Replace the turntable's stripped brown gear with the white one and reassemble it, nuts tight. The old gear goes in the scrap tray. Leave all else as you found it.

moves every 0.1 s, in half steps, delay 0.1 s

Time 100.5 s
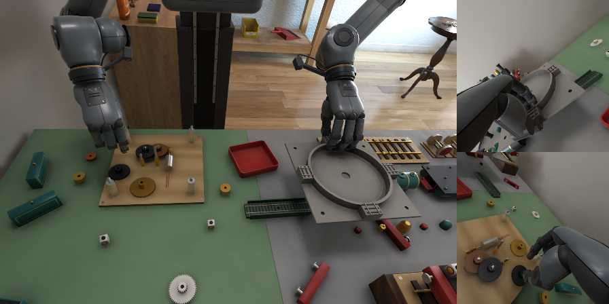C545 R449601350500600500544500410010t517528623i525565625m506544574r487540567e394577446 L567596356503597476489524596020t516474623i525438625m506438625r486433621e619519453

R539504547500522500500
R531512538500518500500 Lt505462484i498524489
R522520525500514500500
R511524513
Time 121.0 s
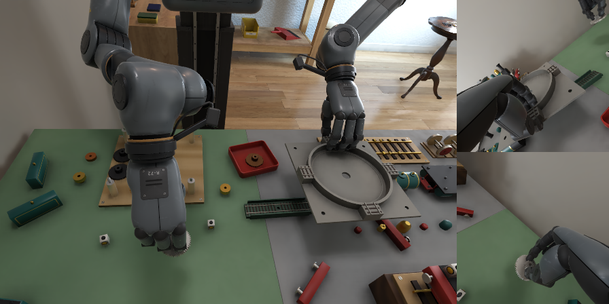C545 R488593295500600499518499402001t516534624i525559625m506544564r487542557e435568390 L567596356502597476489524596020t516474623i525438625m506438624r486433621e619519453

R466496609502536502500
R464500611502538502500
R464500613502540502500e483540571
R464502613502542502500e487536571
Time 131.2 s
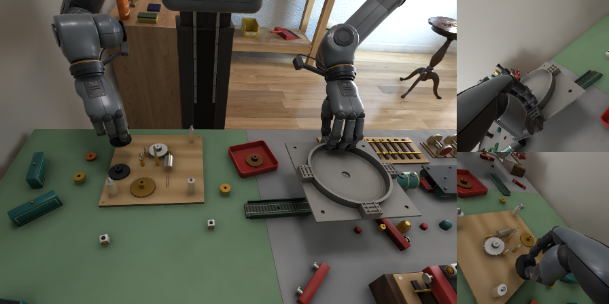C545 R444603359500600500548500412000t516535623i525560625m506544566r487541558e391574458 L567596356503597476489524596020t516475623i525438624m506439624r486433621e619518453

R561500506500534502500
R554508504500530500500
R538514503500520500500
R518522503500510500500
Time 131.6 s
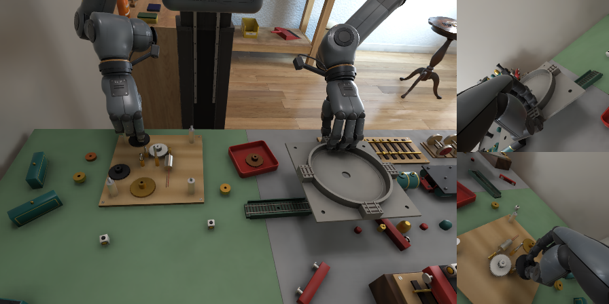C545 R456603360500600500529500404000t516535623i525560625m506544564r487542556e400581455 L567596356502597476489524596020t516475623i525438624m506439624r486433621e619518453

R504524502
R498516502
hold
hold
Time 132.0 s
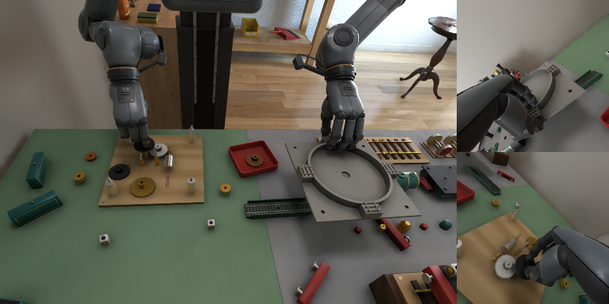C545 R457607360500600500526500403000t516535623i525560625m506544564r487542556e402582456 L567596356503597476489524596020t516475623i525438624m506439624r486433621e619518453

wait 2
R498502502
R498506502500500502500
R500508502t504510497m500501500r500501500
R500510502
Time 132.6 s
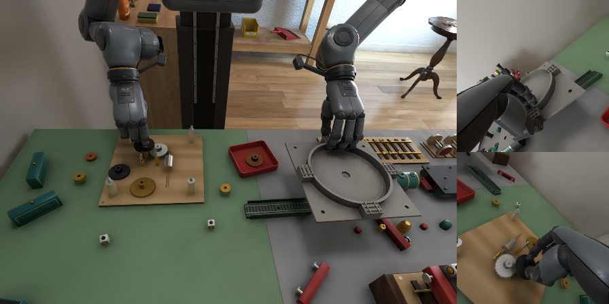C545 R457608360500600500526500403000t516535623i525560625m506544564r487542556e402582456 L567596356503597476489524596020t516475623i525438624m506439624r486433621e619518453

R500510502
R498512500
R498512500
R500510500
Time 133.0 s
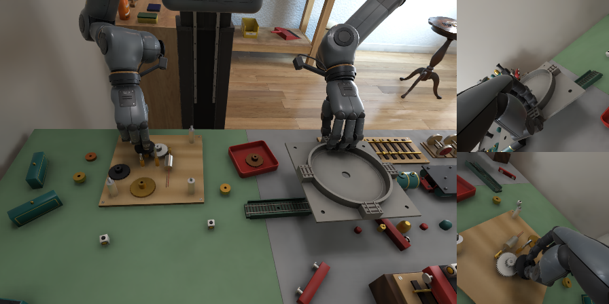C545 R457610360499600500526500403001t517535623i525560625m506545564r486543556e402582457 L567596356502597476489524596020t516475623i525438624m506439624r486433621e619518453

R500510502
R500512502
R500512500
R500510500
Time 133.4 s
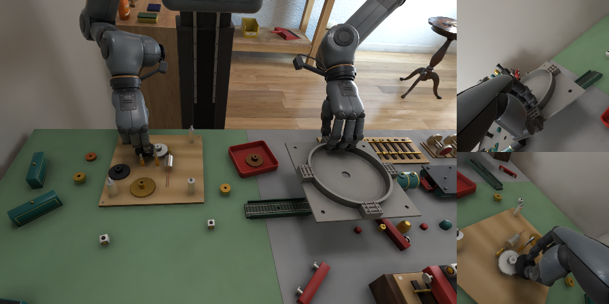C545 R457612360499600500526500403001t517535623i525560625m506545564r486543556e402582458 L567596356503597476489524596020t516475623i525438624m506439624r486433621e619518453

hold
hold
Rt502507498i500493497
Rt501502499i500498499
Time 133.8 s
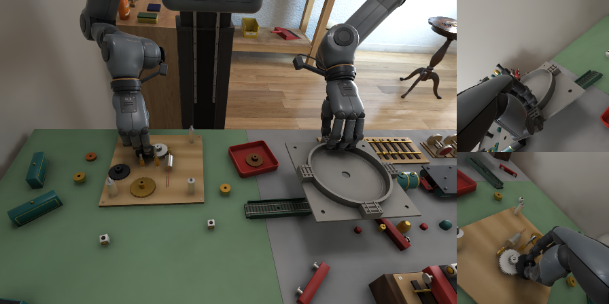C545 R457614360499600500526500403001t517535623i525560625m506545564r486543556e403582458 L567596356503597476489524596020t516475623i525438624m506439624r486433621e619518453

Rt500499500i500501500
Rt500499500i500501500
Rt500498500i500502500
Rt500498500i500503500
Rt500496500i500505500
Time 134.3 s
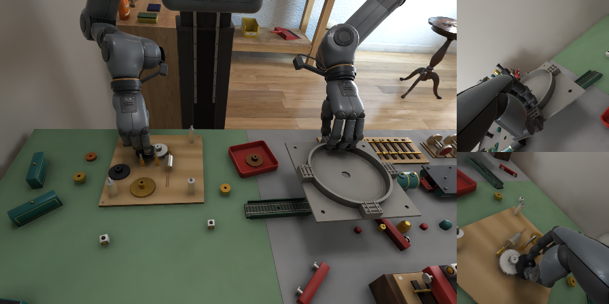C545 R457614360499600500526500403004t516533623i525562624m506545564r486543556e403582458 L567596356502597476489524596020t516475623i525438624m506439624r486433621e619518453

Rt500495500
Ri500504501
Ri500503501
Rt501498500
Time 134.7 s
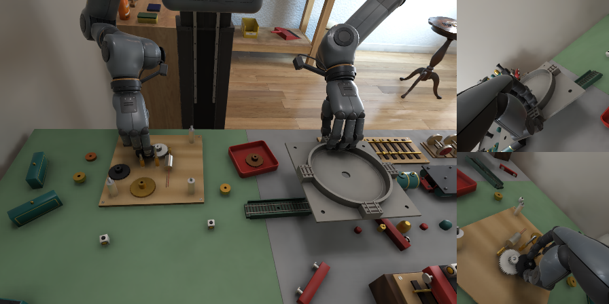C545 R457614360499600500526500403010t516529623i525566625m506545564r486543556e403582458 L567596356502597476489524596020t516475623i525438624m506439624r486433621e619518453

R500498500
R500496500i500501500
R500488500i500499500m500500501
R500480500i500497499m500499505r500499504
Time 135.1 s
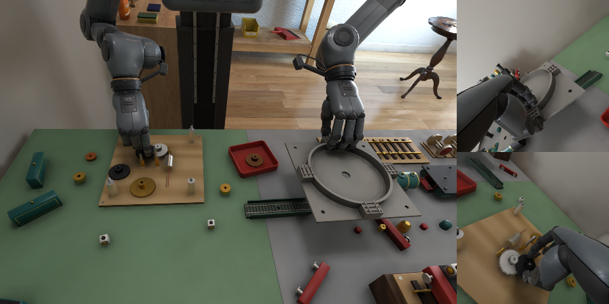C545 R457613360499600500526500403012t517527623i525568625m506545564r486543556e403582458 L567596356502597476489524596020t516475623i525438624m506439624r486433621e619519453

R500470500m500500506r500499505
R498464498i500498500m500500506r500499505
R491466491500494500500m500500506r500499505
R483474479500488500500m500499505r500499505
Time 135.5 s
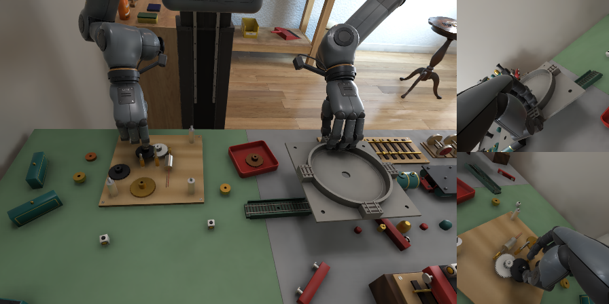C545 R457607360499600500527500404011t517527623i525565625m506544570r487542561e402582456 L567596356502597476489524596020t516475623i525438624m506439624r486433621e619518453

R470484466500482500500r500499504
R461494457500478498500
R459500453500476498500
R459504455500478498500
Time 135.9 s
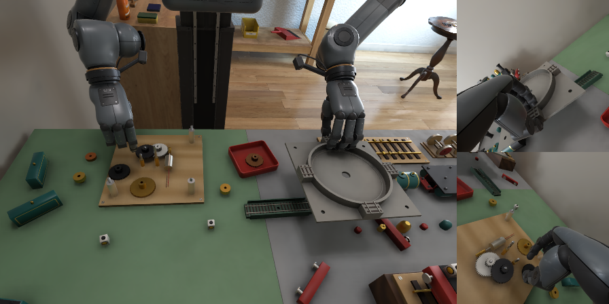C545 R450604352500600500541500409010t517527623i525565625m506543574r487541566e397579450 L567596356502597476489524596020t516475623i525438624m506439624r486433621e619518453

R467510464500482498500r500500501
R478516477500486500500
R489522489
R498524498
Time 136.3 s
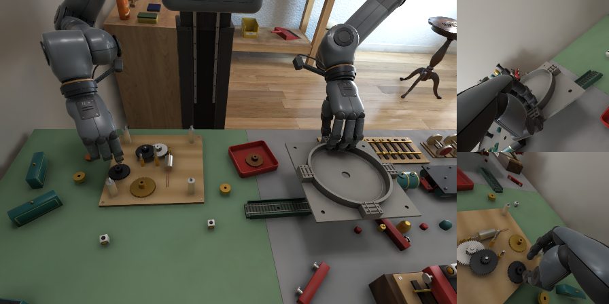C545 R444607345500600500552500415010t517527623i525565625m506543574r487541567e392576444 L567596356503597476489524596020t516475623i525438624m506439624r486433621e619518453

R500520502
R500514502
hold
hold
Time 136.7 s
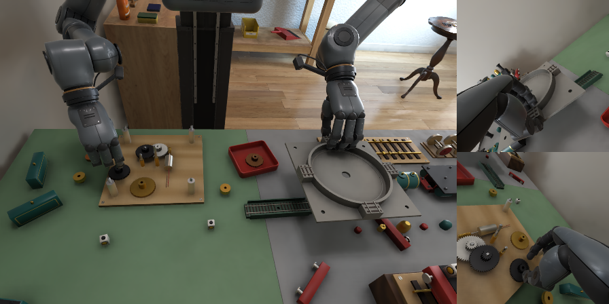C545 R444611345500600500552500415010t517527623i525565625m506543574r487541567e393576445 L567596356503597476489524596020t516475623i525438624m506439624r486433621e619518453

hold
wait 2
R500518500
R500534498t500502500i500497500
R500534498t500504500i500495500
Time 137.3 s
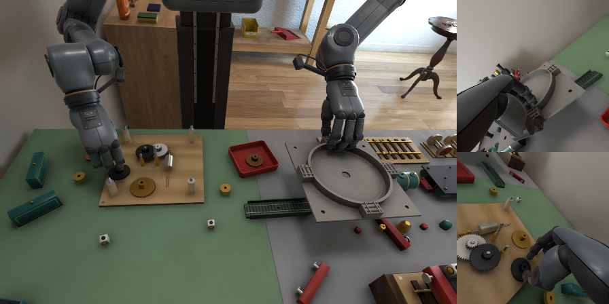C545 R444614345500600500552500415010t517527623i525565625m506543574r487541567e393577445 L567596356502597476489524596020t516475623i525438624m506439624r486433621e619518453

R500524500i500495500
R500512502t499504500i499494500
Rt499503500i499494500
Rt500499500i500496500
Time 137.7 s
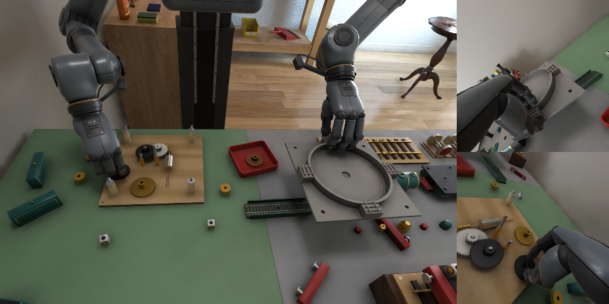C545 R445618345500600500552500415004t517531623i525559625m506543574r487541567e394577446 L567596356502597476489524596020t516475623i525438624m506439624r486433621e619518453

R498502500500498500500t501503499i500496498r500500499
Rt502508498i500493497m500500498r500500497
R498502502500500500500t501512497i499491496m500500497
R498492502i499492497m500500497r500500497
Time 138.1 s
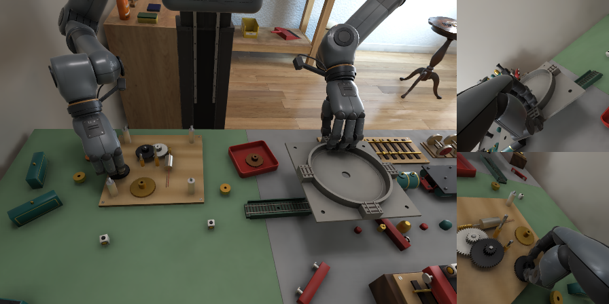C545 R445618345500600500553500415003t517531623i524557625m506543573r487541565e394577446 L567596356503597476489524596020t516475623i525438624m506439624r486433621e619518453

R500482500t502511497i499491496m500500497r500500497
R500468500m500500497r500500497
R500456500m500500497r500500497
R500446500
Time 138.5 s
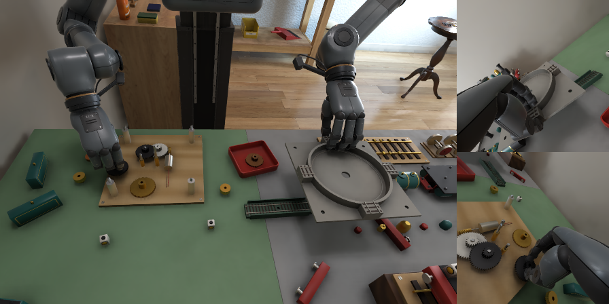C545 R444613345500600500552500415002t516532623i524557624m506544569r487541562e393577446 L567596356502597476489524596020t516475623i525438624m506439624r486433621e619519453

R502446500i499490497m500500497r500500497
R511460507500494500500
R523480514500488500500
R542496523500484500500m500500497r500501498
